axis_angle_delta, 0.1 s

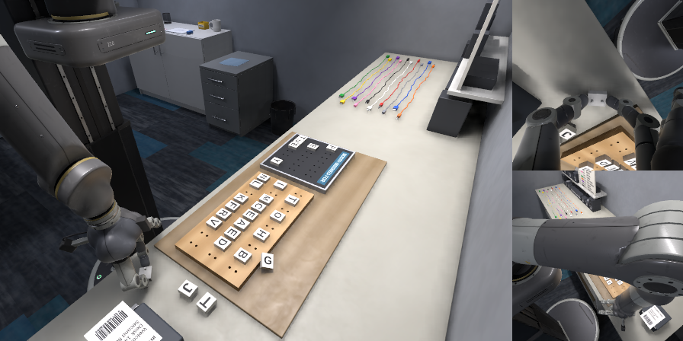R 346 -269 804, 11 8 -99, -63 78 0, 30, tips 0 -28 176, 30 124 157, 0 25 178, -30 124 158. Camera 755 -492 1373, -36 71 -60, 90 44 -2

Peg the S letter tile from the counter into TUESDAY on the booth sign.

position: 0.1 0.1 0.3; rotation: 0.85 0.52 0.05 0.1; gripper: 1.4; thumb: 0.0 0.6 -0.2; index: 0.0 -0.7 0.5; middle: 0.0 -1.0 -0.3; ring: 0.0 -0.8 0.6
